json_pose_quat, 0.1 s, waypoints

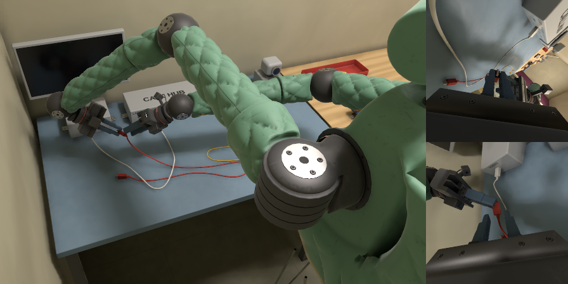R 770 406 110, 30 79 -54, 32 -62 -72, 31. L 800 448 100, -19 -78 -60, 35 -63 70, 11. Base. Camera -269 584 1042, 65 -32 -69, -39 -92 5
{"right": {"position": [0.770, 0.406, 0.110], "rotation": [0.430, -0.874, -0.082, -0.212], "gripper": 0.031}, "left": {"position": [0.800, 0.448, 0.100], "rotation": [0.415, 0.887, 0.121, -0.165], "gripper": 0.011}, "base": [0.000, 0.000, 0.000]}

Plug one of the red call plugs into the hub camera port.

{"right": {"position": [0.780, 0.428, 0.094], "rotation": [0.434, -0.872, -0.084, -0.209]}, "left": {"position": [0.800, 0.449, 0.099], "rotation": [0.414, 0.887, 0.123, -0.166], "gripper": 0.000}}
